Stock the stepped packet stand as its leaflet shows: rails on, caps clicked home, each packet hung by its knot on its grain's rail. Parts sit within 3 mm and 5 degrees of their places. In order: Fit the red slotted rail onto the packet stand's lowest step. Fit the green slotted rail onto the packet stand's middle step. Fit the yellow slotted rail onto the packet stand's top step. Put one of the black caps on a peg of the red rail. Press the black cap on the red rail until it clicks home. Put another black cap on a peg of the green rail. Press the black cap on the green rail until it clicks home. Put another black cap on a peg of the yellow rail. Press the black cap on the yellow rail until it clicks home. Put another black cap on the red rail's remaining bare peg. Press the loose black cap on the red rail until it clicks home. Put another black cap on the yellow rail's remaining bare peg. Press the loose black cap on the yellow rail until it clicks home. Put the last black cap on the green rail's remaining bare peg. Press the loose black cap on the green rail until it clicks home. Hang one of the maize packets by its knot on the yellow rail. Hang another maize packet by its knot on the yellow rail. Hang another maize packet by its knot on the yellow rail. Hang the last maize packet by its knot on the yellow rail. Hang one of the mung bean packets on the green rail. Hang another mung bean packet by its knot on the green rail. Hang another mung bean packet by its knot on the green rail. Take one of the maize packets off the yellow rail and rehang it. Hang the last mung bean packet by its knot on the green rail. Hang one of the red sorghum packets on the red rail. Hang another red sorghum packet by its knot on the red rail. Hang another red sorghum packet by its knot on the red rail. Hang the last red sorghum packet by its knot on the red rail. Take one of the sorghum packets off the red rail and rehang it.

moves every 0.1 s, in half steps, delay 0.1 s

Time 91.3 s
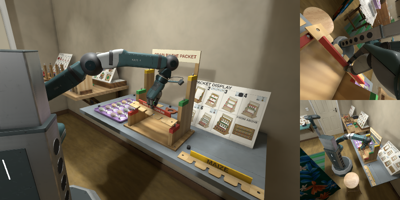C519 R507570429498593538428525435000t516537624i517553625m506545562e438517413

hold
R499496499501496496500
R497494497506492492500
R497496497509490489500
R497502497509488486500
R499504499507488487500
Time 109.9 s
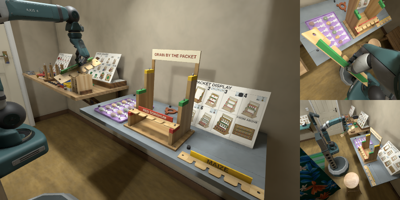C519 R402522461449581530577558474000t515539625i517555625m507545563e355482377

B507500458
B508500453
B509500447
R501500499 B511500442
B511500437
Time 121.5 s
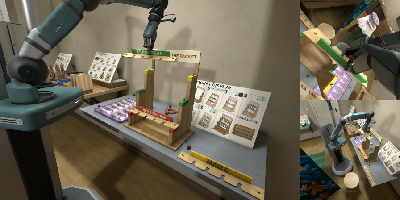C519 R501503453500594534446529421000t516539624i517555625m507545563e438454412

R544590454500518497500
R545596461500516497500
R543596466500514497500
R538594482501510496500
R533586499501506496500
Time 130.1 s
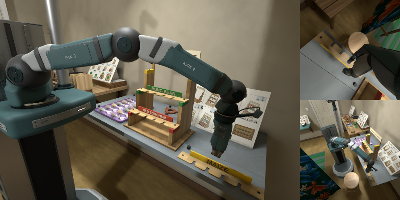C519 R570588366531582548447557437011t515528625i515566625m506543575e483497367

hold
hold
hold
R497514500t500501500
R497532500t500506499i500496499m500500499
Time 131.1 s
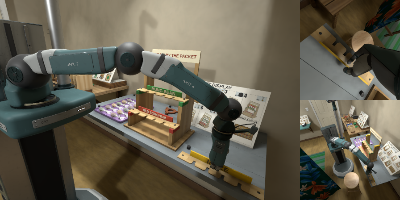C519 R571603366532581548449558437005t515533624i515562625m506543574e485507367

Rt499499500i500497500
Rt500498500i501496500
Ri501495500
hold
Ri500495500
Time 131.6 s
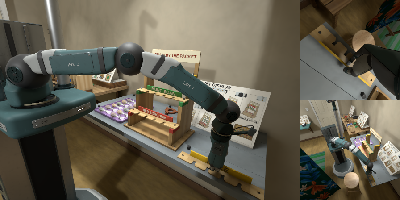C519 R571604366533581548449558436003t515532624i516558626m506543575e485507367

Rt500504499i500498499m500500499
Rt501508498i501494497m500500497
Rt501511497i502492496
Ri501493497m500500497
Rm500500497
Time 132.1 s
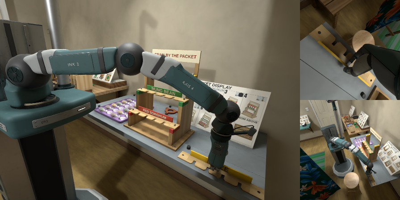C519 R571604366533581548449558436000t516534624i517554624m506543572e485507367

Rm500500497
R500500497m500500497
Rm500500497
hold
Rm500500497
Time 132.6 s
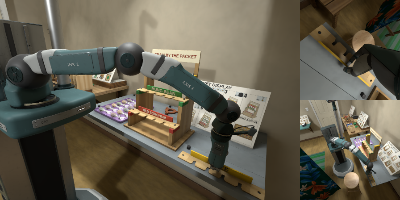C519 R571604365533581548449558436000t516534624i516554624m506544567e485507367

hold
Rm500500497
R500490500
R500472500
R500458500m500501498
R501452499
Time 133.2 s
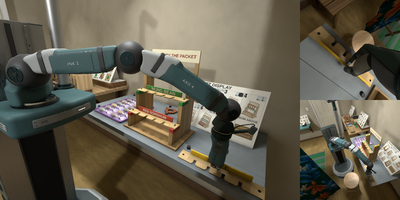C519 R571601365533581548449558437000t516536624i516554624m506544564e484505367

R501464499
R499484499
hold
R500498500
hold
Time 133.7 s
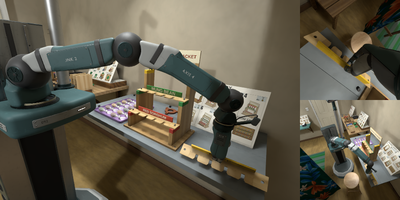C519 R571594365533581548449558437000t516537623i516554624m506545563e483500367

hold
hold
R500492500e500494500
R500478500e501480501
R500464500e500466500
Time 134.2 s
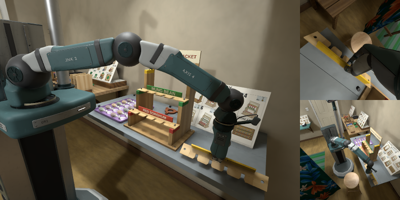C519 R571593365533581548449558436000t516537623i516554624m506545563e483500367

R500454500e500458500
R499450499e500456500
R499458499e500462500
R500466500e500468500
R500468500e503468500
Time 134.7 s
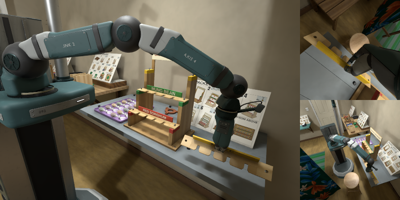C519 R571582365533581548449558436000t516537623i516554624m506545563e483489367

R500466500e500466500
R500468500e500468500
R500468500e500468500
R500466500e500466500
R499464499e501464499
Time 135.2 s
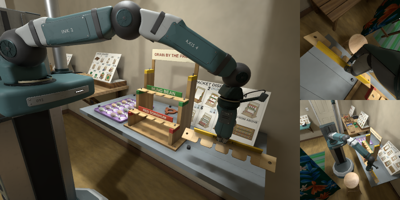C519 R571573365533581548449558436000t516537623i516554624m506545563e483480367

R499464499e500464500
R500466500e500468500
R500476500e503474500
Re503484500
hold
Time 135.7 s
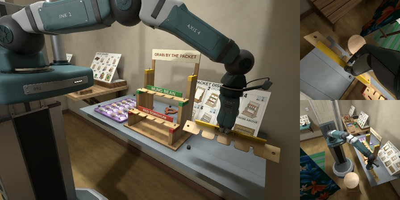C519 R571564365533581548449558436000t516537623i516554624m506545563e483471367

hold
hold
hold
R493484513500500503500
R487468530
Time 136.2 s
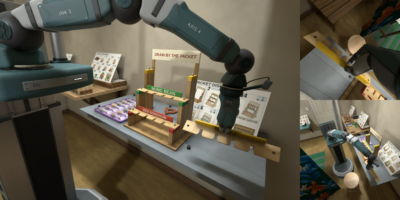C519 R571564365533581548449558436000t516537623i516554624m506545563e483470367

R477448548499502504500
R467430563500502506500
R460420576499502507500
R454416582499502507500
R454414587497502506500
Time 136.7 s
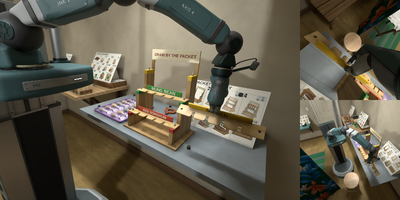C519 R564549380530583547446556437000t516537623i516554624m506545563e478456374

R453416589497502506500
R453422589
R451424590497502503500
R450426594496502504500
R449428596
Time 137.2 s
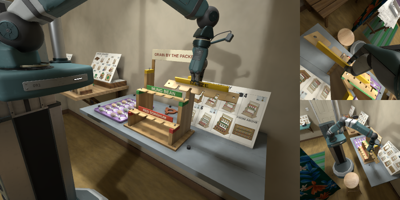C519 R551528404529585545443553437000t516537623i516554624m506545563e467438386

R446432596497500503500
R446436596496502501500
R446444602496502501500
R450458606494500503500
R458482606494498503500
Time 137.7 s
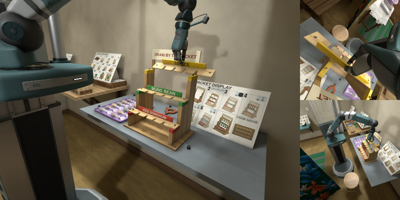C519 R537510431528587541441550436000t516537623i516554624m506545563e456430397

R467504597496496504500
R477516573496496504500
R486516548497498503500
R494508523t499505499i501493498
hold
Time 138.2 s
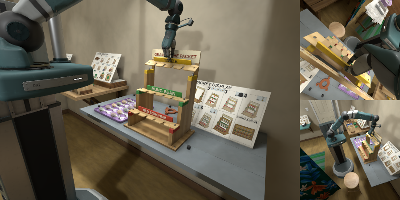C519 R528510455525589538441545433000t516537623i516554624m506545563e455436409

hold
Rt500506498i501492498
hold
Rt501507498
R499498499500504500500
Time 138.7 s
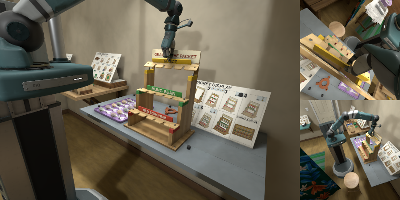C519 R528511455525589538441545433000t514537623i516554625m506545563e455436409

R497496497496510501500
R496494499496514501500t501508498i501491497
R496498501496516501500
R496500501496514501500
hold
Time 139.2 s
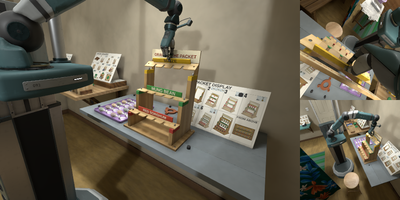C519 R528510455528590533434543438000t514538624i516554625m506545563e456437410

hold
hold
R500508497
R500518497501502499500
R501522499
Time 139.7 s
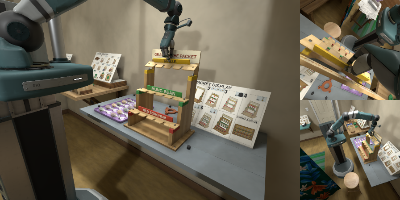C519 R527511455528591531432542439000t514538624i516554625m506545563e456437410

R500520500
R500514500
R500508500
R501504501
R503502506501500499500
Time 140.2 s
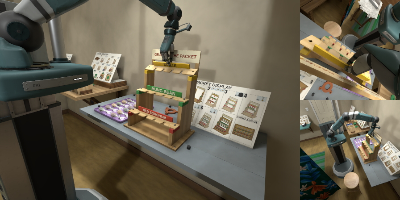C519 R528515455529591531432542440000t514538624i516554625m506545563e457438410

R504502507503500497500t502508498
R504502507503500497500
R504502504503500497500
R501504501504500496500
R499504499
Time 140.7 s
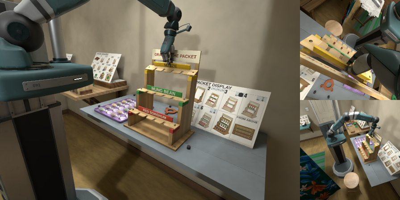C519 R529516456531589532433545440000t515537624i516554625m506545563e457438411

R496500496
R499498499500500500500
R503500503
R503500503
hold
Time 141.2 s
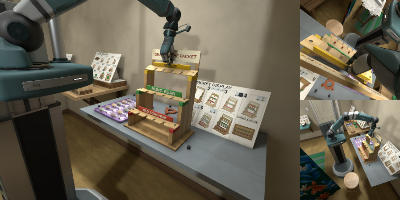C519 R529517456532589533434546441000t515537624i516554625m506545563e456438411

hold
hold
hold
hold
R501498501
hold
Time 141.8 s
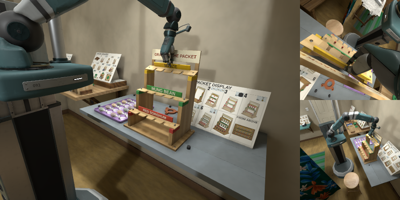C519 R529517456532589533434546441000t515537624i516554625m506545563e456438411

R500500500
hold
hold
Rt502504499i501496499
Rt500501500i500499500
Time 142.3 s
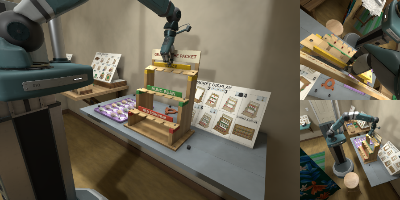C519 R529517457532589533434546441000t515537624i516554625m506545563e456438411

Rt500498500i500502500
Rt500496500i500504500
Rt500495499i499507499m500500502
Rt500495500m500497504
Rt500499500i499504500m500500505
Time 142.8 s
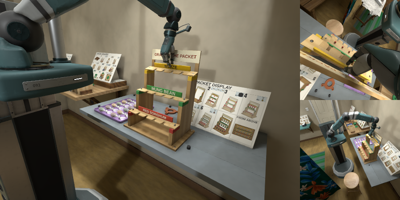C519 R529517457533589533434546441003t515533624i516557625m506545563e456438411

Rm500498506
R500504500504500493500m500500507
R500512503511498483500m500500506
R500516503516498479500
R503518506513500482500
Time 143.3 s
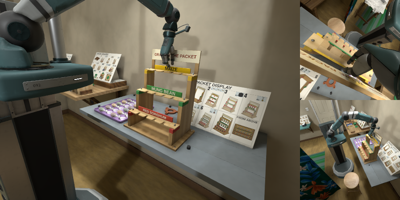C519 R530518457537585537437552442005t515532624i515562625m506543572e454435409

R500508503509500489500m500500501
R493490493
R480474480
R468468464
R466472460
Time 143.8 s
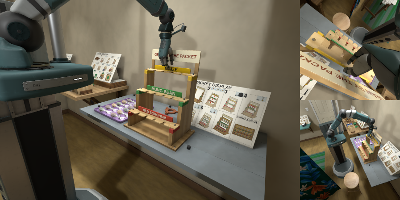C519 R528517456545579542443562446005t515532624i515562625m506543574e449428406

R472486466
R480498477
hold
hold
hold
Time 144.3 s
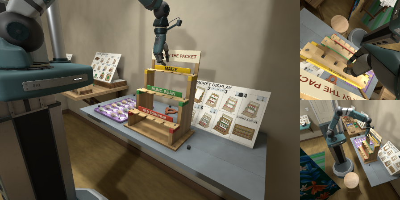C519 R522514449545579542443562446005t515532624i515561625m506543574e443422401

Rt500499500i500502500m500500501
Rt500490502i500513502m499501510
Rt500474503i503528503m498515535
Rt500462500i505534501m497543548
Rt501465496i505529497m499558539
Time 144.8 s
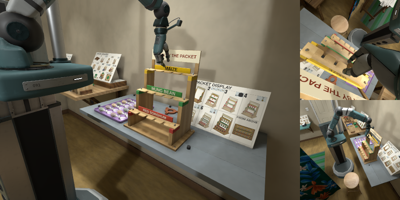C519 R522514449545579542443562446021t514523627i516574628m506544587e443422401

Ri506519496m502545518
Rm503525502
Rt500496499m502511500
hold
Rm500504500
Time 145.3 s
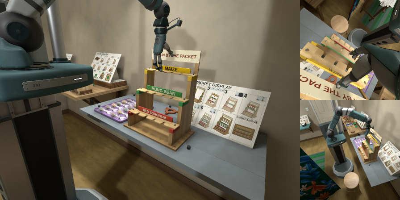C519 R522514449545579542443562446096t515488623i523606624m506602625e443422401

hold
hold
R506508483501490499500t500517502i500488501m500488500
R510520465501478496500
R514534441503464492500t500515501i500487500m500489500
R519546422503454489500t500509500i500490500m500488500
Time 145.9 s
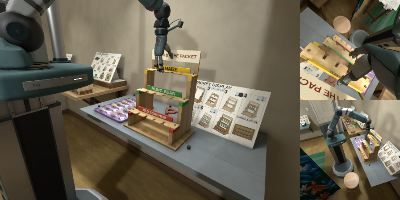C519 R523516446542578546448563442082t515500625i523596626m506597626e443421399

R525554411500446486500t500509500i500488500m500488500
R529560407497442483500t500511500i500488500m500488500
R532566410496440482500t500510500i500489500m500488500
R533570411493440479500t500509500i500488500m500488500
R536572414490442479500t500508500i500495500m500489500
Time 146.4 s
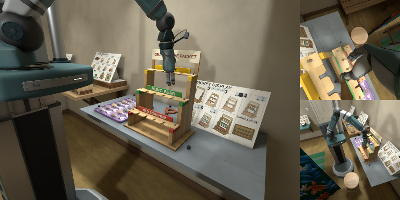C519 R529531424524574563492566425051t515515625i523579625m506581626e447421390

R537576418486444477500t500502500i500495500m500494500
R537578421485444476500t500504500i500497500m500497500
R536580425482444476500t500502499m500498499
R534580429478444474500t500507499i500496500m500496499
R536580431476446473500t500502500i500499500m500499500
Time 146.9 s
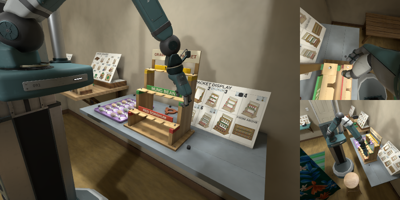C519 R537552403505580560546552428034t515522625i523570626m506570625e460430382

R536582437472446472500m500501500
R534584446469446472500t500499500
R533586462466446472500m500501500
R530586482465446473500
R524582516468448479500
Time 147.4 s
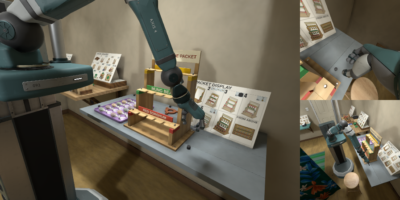C519 R546575387500593537587518454031t515524624i523569626m506570625e474447376

R518572544473452484500
R510552550480464491500
R504534541489476494500
R501516524494488497500
hold
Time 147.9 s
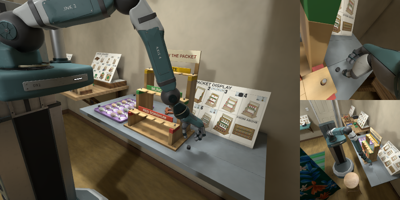C519 R550592395501599516599500489031t515524624i523569626m506570625e481462382

R500500503
hold
hold
hold
R500514503t500502500i500498500m500499500
R501530504t501510498i500495499m500496499
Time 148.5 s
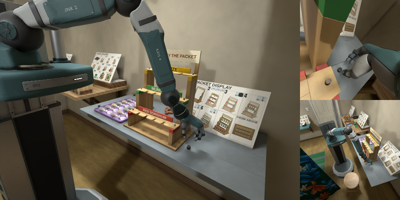C519 R550593396501599516600500491031t515524624i523569626m506570625e481463382

R503546506503502500500t500503500i500498500m500499500
R503552509t500509498i500495499m500495499
R500546506t499501501i500496500m500496501
R499532504
R499516501t500500501i500497500m500496500
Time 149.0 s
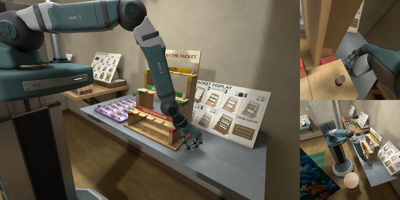C519 R551605398501599517599501490017t515532624i523563625m506565625e484473383

R500506500t500503500i500496500m500495500
Rt500504500m500495500
Rt500504500i500496500m500495500
Rt500499500i500498500m500501500
Rt501508497i500497499m500496498
Rt502518494i499494498m499492496
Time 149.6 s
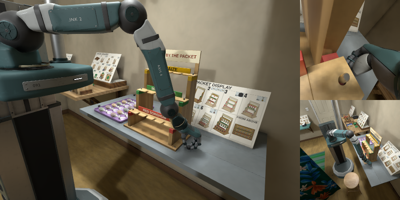C519 R551606398501599517599500490013t515532625i524559625m506560626e484475384

Rt502521493i499492497m499490496
R500496500t501515495i499494497m500492496
R500478500i498493497m500491496
R497456494
R489436472497504508500
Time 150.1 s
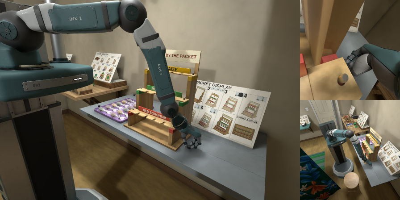C519 R551605398501599517599500490009t516535624i524558625m506560625e484473384

R482426445496506518500
R485426419494510528500t501515495i499493498
R494434400494512534500t501518494i499492498m499490496
R512440387496514533500t501520493i499491497m499489495
R520444381498514527500t501521492i498490497m500488495
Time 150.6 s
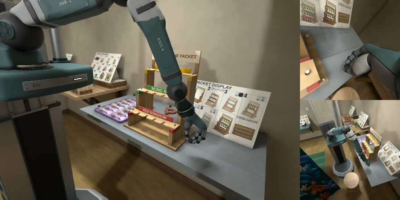C519 R547586381485598514597518483009t516535624i523558625m506560625e479456375

R512442384498516516500i498490496
R498442395499516507500
R492452421500512503500
R492468446500508503500t501517493i498492497m499489495
R496484470t501515495i499494498m499490496
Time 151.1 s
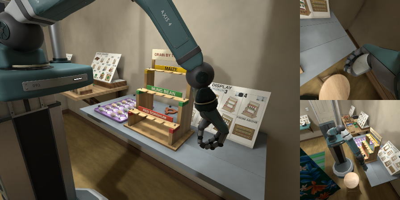C519 R548571354474595516590530469009t516535624i524558625m507560626e474449361

Rt500514495m499491496
R500500497500500500500
R500500497
hold
hold
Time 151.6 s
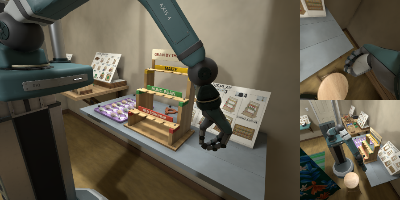C519 R548569351473595516590531468009t515535624i524558625m507560626e473448359

R500500503 B498500501
B490500507
B479500516
R496496501 B469499525
R497496503 B460499534
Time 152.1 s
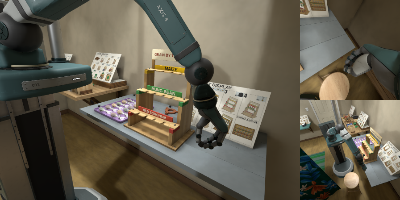C519 R545570356473595516590531469009t515535624i524558625m507560626e470448363

B451498539
B444498544
B439497547
B435497550
R499500501 B433497550
